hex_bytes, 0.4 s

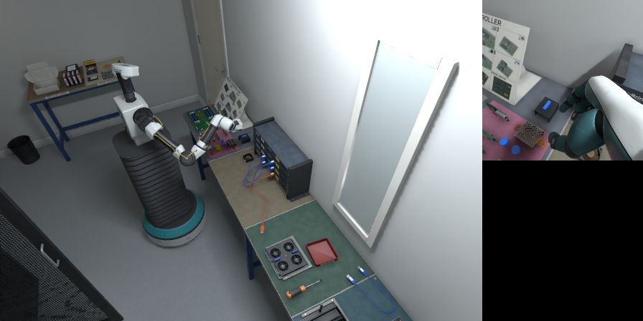R -139 1312 1649, -28 85 45, 82 -3 58, 21, tips 15 22 124, 15 71 126, 6 44 74, -10 40 66, -21 39 60. Base. Camera 1564, -5 70 71, 100 6 0

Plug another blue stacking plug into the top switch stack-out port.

7F88017F6800800800C958008008008008008008008008008008008008008008007EB6F7800
